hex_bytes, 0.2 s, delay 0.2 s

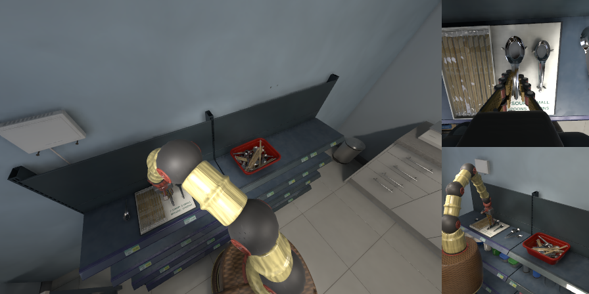R -323 898 396, -6 99 12, 88 0 47, 15. Base. Camera 956, 0 75 66, 100 -1 0

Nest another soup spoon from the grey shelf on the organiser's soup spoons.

81E80180D800800800ED6800800800
